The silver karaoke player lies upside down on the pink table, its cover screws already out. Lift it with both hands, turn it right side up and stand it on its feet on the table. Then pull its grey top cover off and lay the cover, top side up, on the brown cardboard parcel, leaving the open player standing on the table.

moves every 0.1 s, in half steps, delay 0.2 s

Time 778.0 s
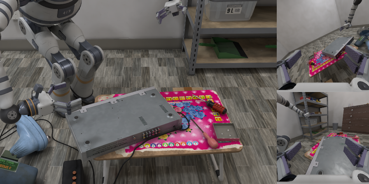C537 R440662467581507559558507419120e377601466 L542637590480507402410539521120e506592670

hold
R500498500 L500502500
Re497498497 L500508500e500508500
R500498500e493498496 L500514500e500516500
Re488498492 L500520500e499524501
Re486498492 L500526500e499528501
Re483500492 L500534500501500501500e499536501
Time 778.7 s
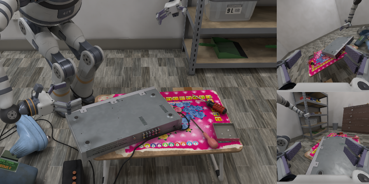C537 R440662467581507559558507419120e376601465 L542639590480507402410539521120e506595670

Re480500492 L501534499e499538501
R500498500e477504492 L500540500e499544501
Re473506494 L500544500e497548500
Re473510497 L500542500e497548500
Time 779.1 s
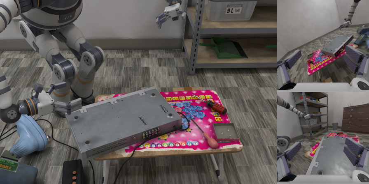C537 R440662467581507558558507419120e372601463 L542646590480508402410538522120e505602670

Re474512498 L500544500e499548499
Re475514501 L500544500e497548500
Re476516502 L500544500e497548500
R500500500e479516502 L500540500e500542497
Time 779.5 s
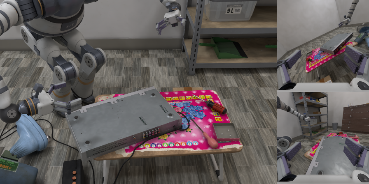C537 R440662467581507558558507419120e367603463 L542655590480507402410538522120e505612670

Re483516503 L500538500e503534497
Re466530507 L500536500e503530497
R500502500e448548514 L500532500e501528499
Re447552516 L499526501499500499500e500526500
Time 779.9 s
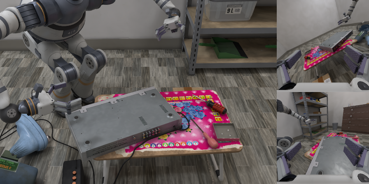C537 R440662467581507558558507419120e361607464 L542663590480507402410538522120e505619670

Re461540512 L499520501e500520500
L500514500e501512499
L500510500e501506499
hold
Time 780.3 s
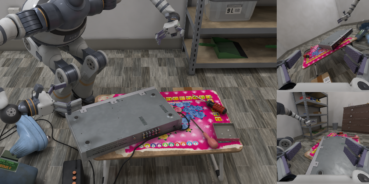C537 R440662467581507559558507419120e353615466 L542668590480507402410539521120e505623670

hold
R499502499499500499465 L500500497500500500460
R494508495493500496500e494512500 L499502483500502494460
R488516492484500491500 L500504465500506489460
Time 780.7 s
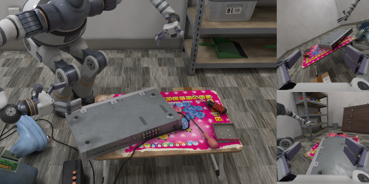C537 R440662467581507559558506419120e353615466 L542669590480507402411539521120e505624670

R481526488476498485500 L500506450498510484460
R478530485471498481500 L501506443495510482474
R475534482468498478500 L501508435495510479500
R475536482467498480500 L501510429497512477500
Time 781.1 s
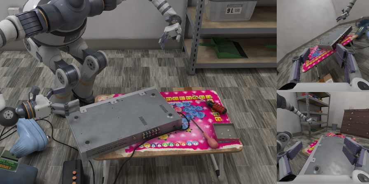C537 R437667465581508558559489420095e353618466 L542669582475507403416548525080e510625665

R475538482467498480500 L501510426498512476500
R477538484467498480500e496532504 L501510426496512475500
R477538484467498480500 L501510426495510476500
R475538482467500480500 L501512424495512476500
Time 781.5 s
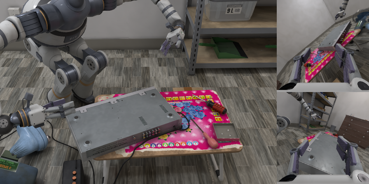C537 R432674462581509558556463426085e354622466 L542671567468509406427561531075e519626656

R480538484467500480500 L501514424495510476500
R481538485467500480500 L501514424495510476500
R483538486467500480500 L499514425496510475500
R484538485467500480500 L499516425496510475500
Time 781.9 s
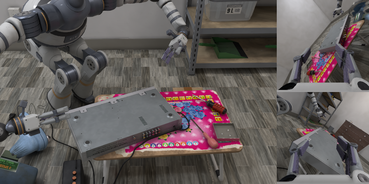C537 R427681458583510556549440437085e355626465 L542674552462511408441573533074e527628645

R487538488467502480500 L501516426496510475500
R488536489468504478500 L501518426495508476500
R491536492467504477500 L501520426495508476500
R493536490467504477500 L501524426495508476500
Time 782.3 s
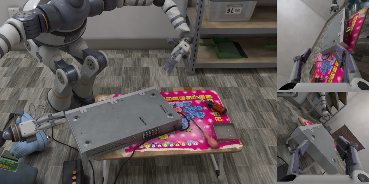C537 R424689456585510552538420453085e358631464 L542677537457515411457583535074e532630632

R495536490468504478500 L501524429496508475500
R496536493470504477500 L501528432496508475500
R497534494470504477500 L501534435496508475500
R498534493470506477500 L501540438495508476500
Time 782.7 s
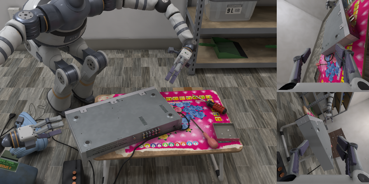C537 R423696454587507548523407471085e362637464 L542682523454520413474591534074e534633617

R500532494470506477500 L501544446497506477500
R501530496471506478500 L500542456497504480500
R500526497475504482500 L500540467498502484500
R500520497481504488500 L501536479498502487500
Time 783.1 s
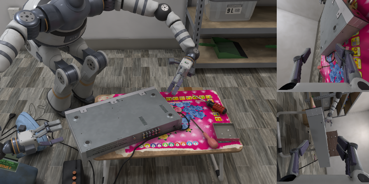C537 R423702453590502544506401491085e366645465 L542690511453524415490594532074e533639604

R500510500490502493500 L501522490
L501510496
R500500500
R500500500500500500500
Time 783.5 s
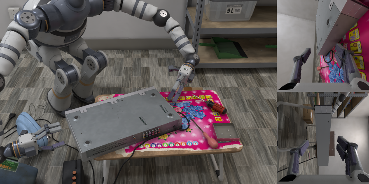C537 R423705452591500543500400500085e367649466 L542695508453526415496595531074e531643599

hold
R516500507 L499500501
R547500520 L496500499499502501500
R566500529 L493502496
R563500529 L491502495499502501500
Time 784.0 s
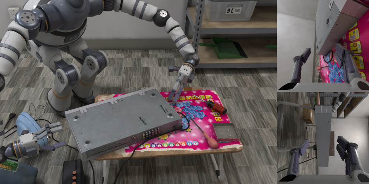C537 R427705454591500542500400500085e368648466 L542695508453525415496595531074e531643599

R546500521 L493502496
R529498513 L494502497499502501500
R513498507 L496502499
R506500503
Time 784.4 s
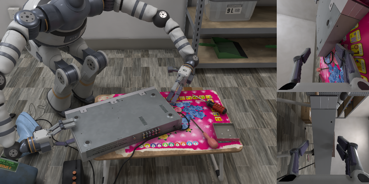C537 R437705459590500543500400500085e369646465 L540695508452524416495595530075e531644598

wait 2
R499500499500500500460
R499500499500500500460
R500500500500500500460
hold
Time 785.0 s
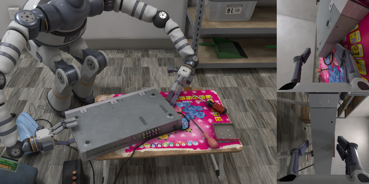C537 R437705459590500543500400500085e369646465 L540695508451524416495595530074e531644598

hold
hold
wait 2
R500500500500500500460
R500500500500500500460
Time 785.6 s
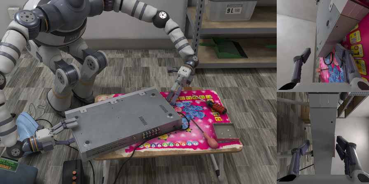C537 R437705459590500543500400500061e369646465 L540695508451524416495595530074e531644598

R500500500500500500460
R500500500500500500460
R500500500500500500460
hold
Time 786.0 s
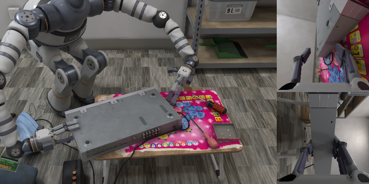C537 R437705459591500543500400500051e369646465 L540695508451524416495595530074e531644598

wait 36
R500494500504500504500 L499500499
R500480497514500508500 L496502499
R503464494526500513500 L494502497499502501500
R504454490539500517500 L491502497
R503458491540500516500 L490502496496502502500
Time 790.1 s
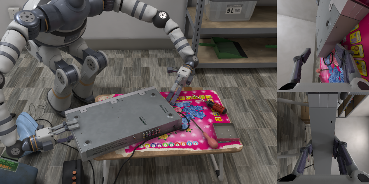C537 R438702459590502543503400496051e368643464 L540696507451524416495595530075e531644598

R503466491533500512500 L490502496496502502500
R501476496523500508500 L479502491494506503500
L458500480490510507500
L448500476489510509500
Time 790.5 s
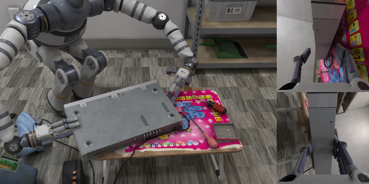C537 R439696457590501543511403479051e366639463 L537696506449521417494596527074e530646596

L451502479489508509500
L468500487492506506500
L484500493
hold
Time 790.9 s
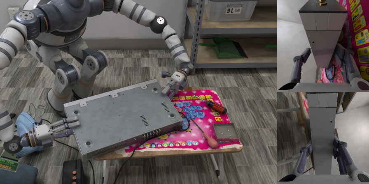C537 R439696457591501542511403479051e366639463 L528696502443512419490597521075e527650592

hold
L500500500500500500460
L500500500500500500460
L500500500500500500460
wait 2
L499498501500500500460
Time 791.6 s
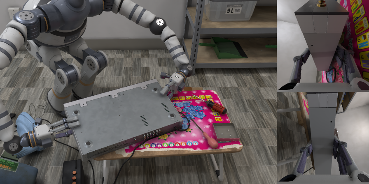C537 R439696457591501542511403479051e366639463 L528696502443511419490597521060e527650591

L499500501500500500460
L499500501500500500460
L500500500500500500460
hold
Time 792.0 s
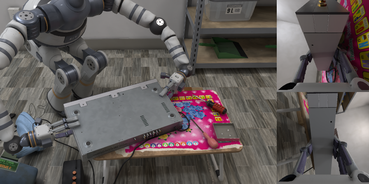C537 R438696457590501543511403479051e366639463 L528696502443511419490597520051e527650592

hold
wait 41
R500478500514500502500 L500482500507500501500
R499462499520500505500 L497462500514500505500
R497448497524500506500 L496444499520500508500
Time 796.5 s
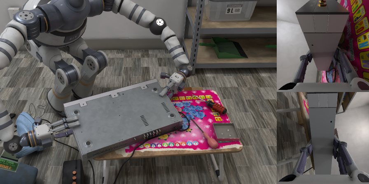C537 R438696457590502543512403479051e365638463 L528696502443511419490597520051e527649592

R496442496524500506500 L494434497521500509500
R493434490530500509500 L491422497527500512500
R490430488533498512500 L486418498532500516500
R485426483539498514500 L481414493537500522500
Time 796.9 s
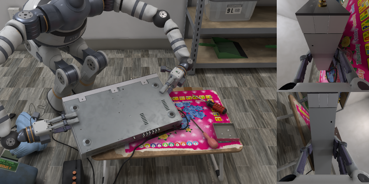C537 R438685456590502544521410461051e360631464 L527685501443523421481590540051e533636597

R481424482544498517500 L477416492540500524500
R478430479547498520500 L473420491543498527500
R477436478547498520500 L471428492543498527500
R477446478547498520500 L471436490543498527500
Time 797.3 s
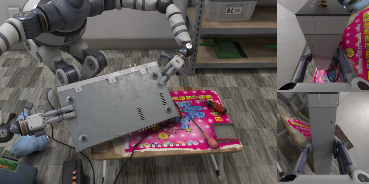C537 R435673453589502546533427440051e354625466 L523673500441536428469572561051e534617596

R475454477549498521500 L470444488542498528500
R475464477547498523500 L470456485542498531500
R474472478547500523500 L470464485539498534500
R474482481547500523500 L471474487533502547500
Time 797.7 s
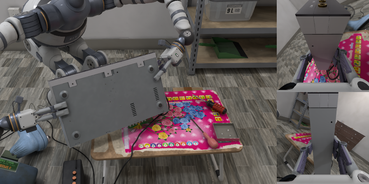C537 R430664448587502550546458421051e352622466 L517663498435547440456541580051e530605587

R475490482547500523500 L471480487524502562500
R480494484546502524500 L476488485519498570500
R480496486545502526500 L478488485519496573500
R483500492546504527500 L483492484519492573500
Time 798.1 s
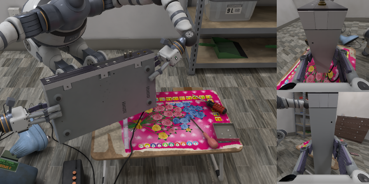C537 R425661445586500552552496415051e354622466 L511659495421537452450504586052e526613577

R486506495546504527500 L488498483519490573500
R490514499546506527500 L495506482519486573500
R493524504546508527500 L501516482522482570500
R498534511546508527500 L509528481525480567500
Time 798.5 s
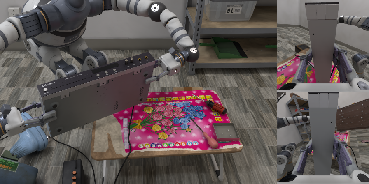C537 R421662443586500551548534419051e355622465 L509660492413506451452466581052e523631571

R501542517546510527500 L514538480527476564500
R506550522546510527500 L523548478533470558500
R509556528546512527500 L529556478540466551500
R515560531543512524500 L536564479546462541500
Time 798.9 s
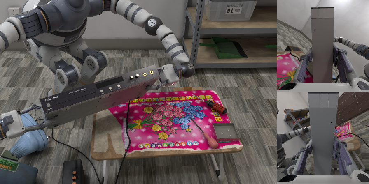C537 R421670445589499546535567434051e355624465 L511667489424481438464433565052e520644571

R517562532539512520500 L539570476550460531500
R519558532530512515500 L540572478552464521500
R518552531524510512500 L539572479551470513500
R519544526514508508500 L535566481547480506500
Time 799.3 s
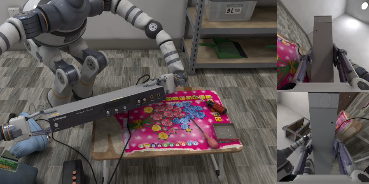C537 R423682450593499538518589459051e357628464 L517679486442481421478410537052e521648576

R516540524509508505500 L529560484541490500500
R513532518503506503500 L524552484534494496500
R512526514499504501500 L519546485530494495500
R509512505 L515530484
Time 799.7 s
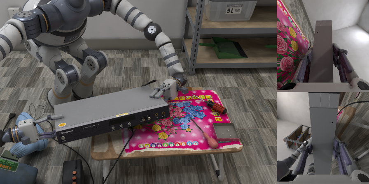C537 R426693455595499532509597476051e361632463 L522690485447494415485402516053e517653573

hold
hold
L509510484517494491500
hold
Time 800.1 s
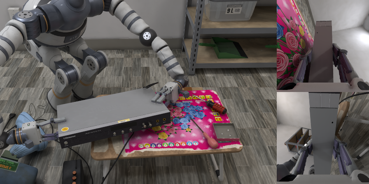C537 R427696456595499531507598480051e363634463 L523693484447497415486402512054e514656572

hold
hold
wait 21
R503492503484502496500 L505506491
R500490503481504496500 L501500499515494490516
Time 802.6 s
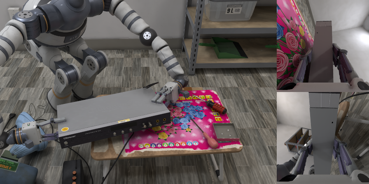C537 R427696456595500531507598480051e363634463 L523693484447498415486402511054e514656572

R501490501481506496500 L501500499
L501502496515496492500
R504494498 L504506493
hold
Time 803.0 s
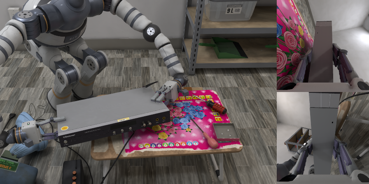C537 R426696457595499530507597479051e362633463 L523693485448498415485402512054e519652575

hold
R501494499490502496500 L508502500510496495500
L531498508513488495500
L556494517518480495500
